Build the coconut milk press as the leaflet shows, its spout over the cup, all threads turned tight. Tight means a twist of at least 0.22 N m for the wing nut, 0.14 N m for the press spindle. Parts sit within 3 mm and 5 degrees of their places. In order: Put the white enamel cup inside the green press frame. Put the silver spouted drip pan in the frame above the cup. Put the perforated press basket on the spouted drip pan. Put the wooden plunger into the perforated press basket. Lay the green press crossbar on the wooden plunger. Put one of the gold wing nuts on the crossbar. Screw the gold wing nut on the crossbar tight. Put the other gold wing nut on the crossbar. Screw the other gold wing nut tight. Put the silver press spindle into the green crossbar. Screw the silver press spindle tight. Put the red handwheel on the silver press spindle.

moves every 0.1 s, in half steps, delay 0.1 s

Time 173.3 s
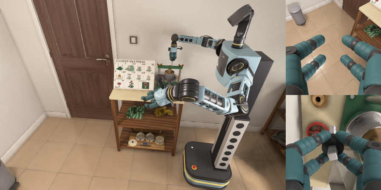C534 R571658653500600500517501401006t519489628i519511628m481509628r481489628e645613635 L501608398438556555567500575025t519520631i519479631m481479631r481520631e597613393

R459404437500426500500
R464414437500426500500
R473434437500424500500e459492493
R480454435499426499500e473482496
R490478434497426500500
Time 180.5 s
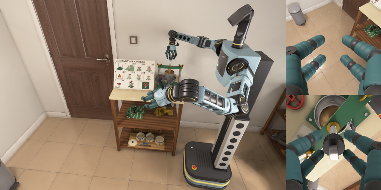C534 R563647626501600500573499432032t518476631i519524631m481524631r481476631e636613633 L501608398438556555567500575025t519520631i519479631m481479631r481520631e597613392

R503498500500360503500
R503500500501360501500
R503500500500362500500
R503500500500362500500
R503500500500360500500
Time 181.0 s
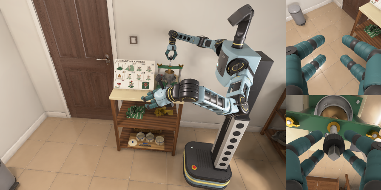C534 R563647626500600500597500525032t518476631i519524631m481524631r481476631e636613633 L501608398438556555567500575025t519520631i519479631m481479631r481520631e597613392

R503498503499360501500
R503498503499360501500t500507500i500493500m500493500r500507500
R503498500499360501500t500503499i500495499m500495499r500505499
R503500500500360500500t500511497i500484495m500484495r500516495
R503500500500360500500t500506500i500494500m500495500r500506500
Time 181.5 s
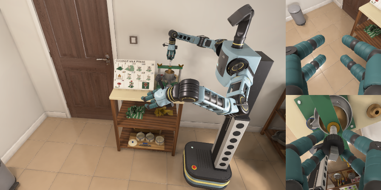C534 R563647626500600500530500595023t518480631i519519631m481520631r481481631e636612633 L501608398438556555567500575025t519520631i519479631m481479631r481520631e597613392

R503500500500364500500t500504501m500497501
R501500501499382501500t500498501i500501501m500501501r500499501
R501500501499408501500t500507497i500488495m500488495r500513495
R501502501500464500500t500514492i500477487m500477488r500523487
R501500501500520500500t500515493i500477488r500523488
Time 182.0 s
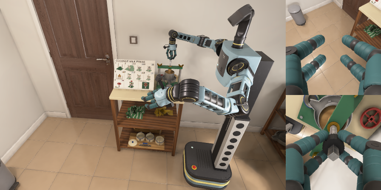C534 R563647626500600500449500586010t518486630i519512630m481512630r481487630e637612633 L501608398438556555567500575025t519520631i519479631m481479631r481520631e597613393

R503500500500576500500t500514494m500479490r500522489
R503498500500610500500t500508498i500487495m500487495r500515494
R501498499500630500500t500510496i500484493m500484493r500517492
R501500499500638500500t499511496i500482492m500482492r500519491
R501500499500640500500t499511495i500481491m500481491r500520490
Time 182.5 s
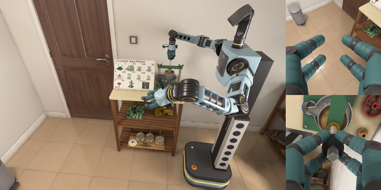C534 R563647626500600500507500600005t519489629i519511629m481511629r481488630e636612633 L501608398438556555567500575025t519520631i519479631m481479631r481520631e597613393

R501500499500640500500t499510496i500483492m500483492r500519491
R500500500500640500500t499509496i500484492m500484492r500517492
R500500500501640499500t499508497i500485493m500485493r500516493
R500500500501640499500t499507497i500486494m500486494r500515493
R500500500501640499500i500487494m500487494
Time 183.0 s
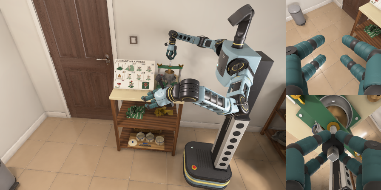C534 R563647626500600500588500548005t519489629i519511629m481511629r481488630e636613633 L501608398438556555567500575025t519520631i519479631m481479631r481520631e597613393

R500500500500640500500r500514494e501494501
R500500500501642501500t499506497i500487494m500487494r500513494
R501500501501642501500i500488494
R501500501500640500500i500488495m500488495
R501500501500640500500
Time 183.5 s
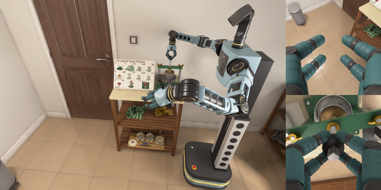C534 R563648626500600500587500450006t519489629i519511630m481511630r481488630e637613633 L501608398438556555567500575025t519520631i519479631m481479631r481520631e597613393

R501500501500640500500t500507497i500486494m500486494r500514494
R501500501500640500500
R501500501500640500500
R501500501500640500500
R501500501501640499500
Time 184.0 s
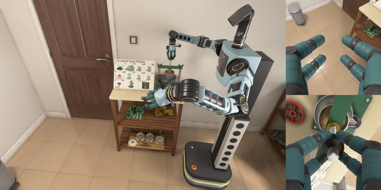C534 R563648626500600500505500400006t519489629i519511630m481511630r481488630e637613633 L501608398438556555567500575025t519520631i519479631m481479631r481520631e597613393

R501500501500640500500
R501500501500638500500i500487494m500487494
R501500501500620500500t499503499i500493497m500493497r500508496
R501500501500598500500t499494501i500504500m500504500r500497500
R501500501500562500500t499489502i500512501m500512501r500489501
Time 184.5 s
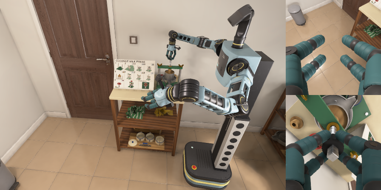C534 R563648626500600500421500438006t519488629i519511630m481511630r481488630e636614633 L501608398438556555567500575025t519520631i519479631m481479631r481520631e597613393

Rt499488501i500513501m500513501r500489501
Rt499490501i500513501m500512501r500488501
Rt500496501i500506501m500505501r500494501
Ri500502500r500498500
Rt500501500i500499500r500501500
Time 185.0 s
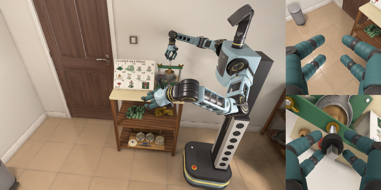C534 R563648626500600500411500455033t518475631i519525631m481524631r481475631e636614633 L501608398438556555567500575025t519520631i519479631m481479631r481520631e597613393

R504498501500486500500i500499500
R504498501500462500500
R504498501499430501500
R503498500499396501500
R503498500500374500500
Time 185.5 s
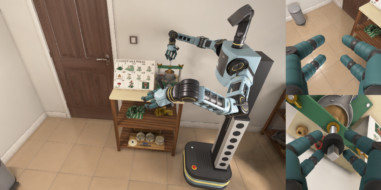C534 R563648626500600500425500434031t518476631i519524631m481524631r481476631e637614633 L501608398438556555567500575025t519520631i519479631m481479631r481520631e597613393

R504498501500362500500
R504498501500358500500
R504500501500356500500
R503500500500356500500
R503500500500356500500
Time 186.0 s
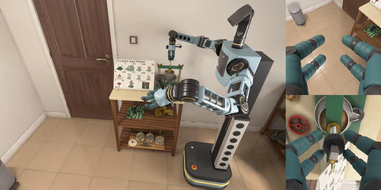C534 R563648626500600500514500401031t518476631i519524631m481524631r481476631e637613633 L501608398438556555567500575025t519520631i519479631m481479631r481520631e597613393

R503498500499356501500
R503498500499356501500
R503500500499356501500
R503500500500356503500
R503500500500356503500
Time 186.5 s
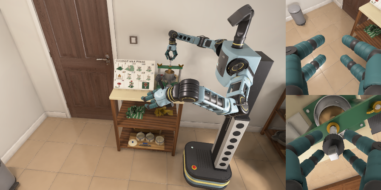C534 R563648626500600499592499461031t518476631i519524631m481524631r481476631e637613633 L501608398438556555567500575025t519520631i519479631m481479631r481520631e597613393

R503498500501356501500
R503498500500358500500
R501500501500358500500
R501500501499356501500
R501500501499356501500
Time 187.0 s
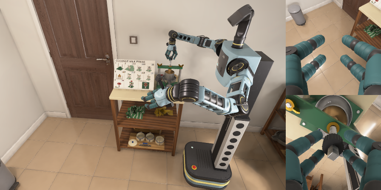C534 R563648626501600500581500559031t518476631i519524631m481524631r481476631e637612633 L501608398438556555567500575025t519520631i519479631m481479631r481520631e597613393

R503498500499356501500t500511500i500489500m500489500r500511500
R503498500499356501500t500506499i500492498m500491498r500509498
R503500500500356503500t500504500i500497500m500496500r500504500
R504500501500356503500t500505500i500496500m500495500r500505500
R504500501500368500500t500504501r500499501
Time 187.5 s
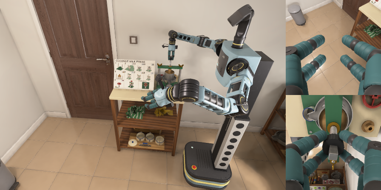C534 R563648626500600500490500599018t518483631i519517630m481517631r481483631e637612634 L501608398438556555567500575025t519520631i519479631m481479631r481520631e597613393

R504500501500388500500t500504500
Rt500502499i500497499m500496498r500505498
R503500500500492500500t500508496i500487494m500487494r500516494
R504500501500552500500t500511495i500483492m500483492r500519492
R503500500500598500500t500507497i500489496m500489495r500511496
